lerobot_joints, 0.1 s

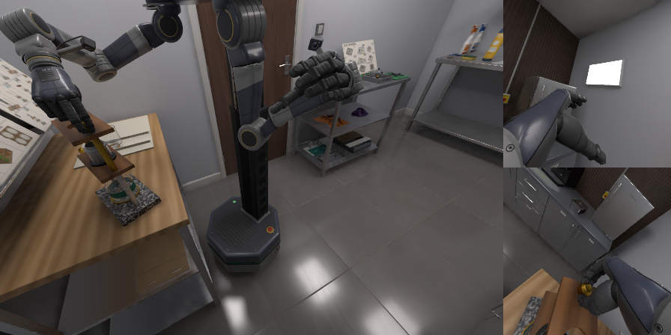R joints 20 71 -64 85 83 -76 -24, 484 41 1183, 2 5 -100, 15 99 5, 18, tips 15 29 124, 24 62 125, 6 62 125, -10 43 56, -22 41 51. L joints 89 11 20 113 101 -93 -10, 239 478 1280, 92 -28 -26, -38 -63 -67, 96, tips 15 12 123, 21 -106 124, 4 -106 125, -13 -107 122, -28 -104 102. Torso joints 745. Base. Camera 497 667 1385, -53 -58 -62, -71 70 -5
{"right_j1.pos": 19.9, "right_j2.pos": 71.4, "right_j3.pos": -63.8, "right_j4.pos": 85.0, "right_j5.pos": 83.3, "right_j6.pos": -75.8, "right_j7.pos": -24.3, "right_grip.pos": 18, "right_thumb_x.pos": 15.3, "right_thumb_y.pos": 29.5, "right_thumb_z.pos": 123.9, "right_index_x.pos": 23.5, "right_index_y.pos": 62.3, "right_index_z.pos": 125.3, "right_middle_x.pos": 6.0, "right_middle_y.pos": 62.0, "right_middle_z.pos": 125.0, "right_ring_x.pos": -10.0, "right_ring_y.pos": 42.8, "right_ring_z.pos": 55.6, "right_little_x.pos": -21.8, "right_little_y.pos": 41.4, "right_little_z.pos": 50.8, "left_j1.pos": 88.5, "left_j2.pos": 11.1, "left_j3.pos": 19.6, "left_j4.pos": 112.7, "left_j5.pos": 101.4, "left_j6.pos": -92.7, "left_j7.pos": -10.4, "left_grip.pos": 100, "left_thumb_x.pos": 15.0, "left_thumb_y.pos": 12.0, "left_thumb_z.pos": 123.1, "left_index_x.pos": 21.1, "left_index_y.pos": -105.7, "left_index_z.pos": 124.2, "left_middle_x.pos": 4.0, "left_middle_y.pos": -106.2, "left_middle_z.pos": 125.3, "left_ring_x.pos": -12.5, "left_ring_y.pos": -106.9, "left_ring_z.pos": 121.5, "left_little_x.pos": -28.1, "left_little_y.pos": -104.4, "left_little_z.pos": 102.2, "t1.pos": 744.6, "forward.pos": 0.0, "left.pos": 0.0, "turn_left.pos": 0.0}

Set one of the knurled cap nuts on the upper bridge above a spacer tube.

{"right_j1.pos": 21.1, "right_j2.pos": 71.0, "right_j3.pos": -65.0, "right_j4.pos": 89.1, "right_j5.pos": 77.4, "right_j6.pos": -74.0, "right_j7.pos": -13.5, "right_grip.pos": 3, "right_thumb_x.pos": 17.0, "right_thumb_y.pos": 46.2, "right_thumb_z.pos": 118.9, "right_index_x.pos": 22.0, "right_index_y.pos": 52.9, "right_index_z.pos": 122.3, "right_middle_x.pos": 5.8, "right_middle_y.pos": 53.8, "right_middle_z.pos": 121.5, "right_ring_x.pos": -10.1, "right_ring_y.pos": 42.6, "right_ring_z.pos": 55.6, "right_little_x.pos": -21.4, "right_little_y.pos": 41.4, "right_little_z.pos": 50.8, "left_j1.pos": 88.5, "left_j2.pos": 11.0, "left_j3.pos": 19.6, "left_j4.pos": 112.8, "left_j5.pos": 101.3, "left_j6.pos": -92.6, "left_j7.pos": -10.4, "left_grip.pos": 100, "left_thumb_x.pos": 15.0, "left_thumb_y.pos": 12.0, "left_thumb_z.pos": 123.1, "left_index_x.pos": 21.1, "left_index_y.pos": -105.6, "left_index_z.pos": 124.2, "left_middle_x.pos": 4.0, "left_middle_y.pos": -106.2, "left_middle_z.pos": 125.3, "left_ring_x.pos": -12.6, "left_ring_y.pos": -106.9, "left_ring_z.pos": 121.5, "left_little_x.pos": -28.1, "left_little_y.pos": -104.4, "left_little_z.pos": 102.2, "t1.pos": 744.5, "forward.pos": 0.0, "left.pos": 0.1, "turn_left.pos": 0.0}
